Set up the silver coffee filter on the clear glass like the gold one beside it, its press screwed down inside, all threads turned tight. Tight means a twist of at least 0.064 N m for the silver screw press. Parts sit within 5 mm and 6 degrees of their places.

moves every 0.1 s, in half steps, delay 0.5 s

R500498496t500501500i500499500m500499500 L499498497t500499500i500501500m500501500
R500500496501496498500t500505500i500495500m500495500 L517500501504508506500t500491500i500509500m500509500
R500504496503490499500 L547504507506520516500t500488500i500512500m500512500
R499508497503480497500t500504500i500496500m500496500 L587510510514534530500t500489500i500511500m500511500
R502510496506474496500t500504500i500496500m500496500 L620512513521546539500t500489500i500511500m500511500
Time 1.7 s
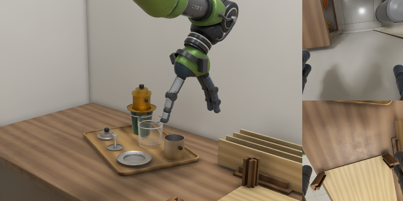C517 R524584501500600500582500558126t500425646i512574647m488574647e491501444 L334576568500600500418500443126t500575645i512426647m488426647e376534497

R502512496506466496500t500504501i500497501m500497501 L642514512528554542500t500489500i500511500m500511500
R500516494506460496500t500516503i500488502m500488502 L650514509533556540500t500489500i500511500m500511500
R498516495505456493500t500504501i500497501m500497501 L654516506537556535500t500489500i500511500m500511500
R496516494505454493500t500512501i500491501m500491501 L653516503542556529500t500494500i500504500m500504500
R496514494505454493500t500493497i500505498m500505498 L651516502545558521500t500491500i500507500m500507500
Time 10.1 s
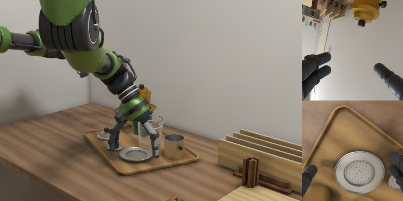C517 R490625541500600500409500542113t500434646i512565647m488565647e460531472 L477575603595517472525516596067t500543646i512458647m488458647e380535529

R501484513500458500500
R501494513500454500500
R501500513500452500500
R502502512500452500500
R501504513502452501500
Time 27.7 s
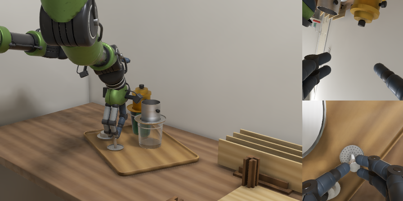C517 R475622566496599491458490410008t500487644i512513646m488513646e460529476 L477575603595517472525516596067t500543646i512458647m488458647e380535529

R503396499t500507497i500494498m500493498
R507394499t500508497 L500502494
R519396501497502501500i500494498m500493498 L500516478500496500500
R536400507497506501500 L501536457500490500500
R562408513500512500500t500508497m500492497 L499556435502486501500
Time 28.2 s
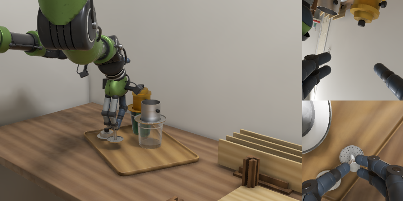C517 R475613566496600491458490410008t500488644i512512646m488513646e459531473 L477575603595517472525516596067t500543646i512458647m488458647e380535529

R581416519500516500500 L500570418501482503500
R594430520500518500500 L501576409501480503500
R594446520500518500500 L501578409501480503500
R576474516500514500500 L501572420502482501500
R552496511 L500560433500484500500
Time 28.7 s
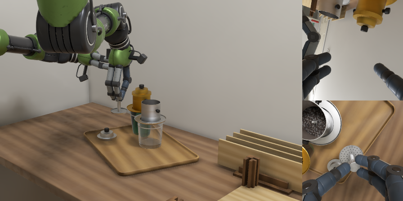C517 R479591567496599491456490411007t500488644i512512646m488513646e460532470 L477579599595517475522516596067t500543646i512458647m488458647e379535526

R534512506498504499500 L502552444500486500500
R523522503 L516546452499490502500
R514532502501502498500 L537542459501492503500
R506530500 L551530471
L550520484500498500500
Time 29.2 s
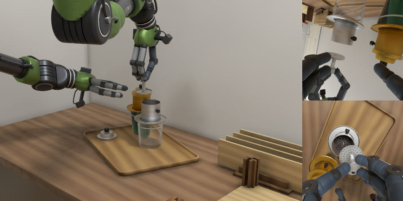C517 R497579571494599491446490417007t500488644i512512646m488513646e466528478 L477595581598518489508515599067t500543646i512458647m488458647e373537514

L535508495
R499500497
L505498498
hold
L499498497
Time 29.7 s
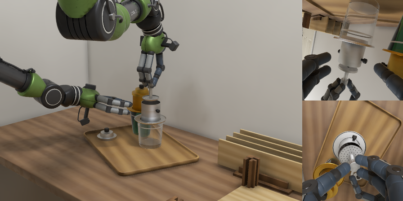C517 R501585572494599491444489418007t500488644i512512646m488513646e468527480 L483604572598519496502515599067t500543646i512458647m488458647e375537514

hold
R500502500497500501500 L509500499
R501504503496500505500 L520502498
R499514502496500505500 L531504498
R500526500497500503500 L536506498
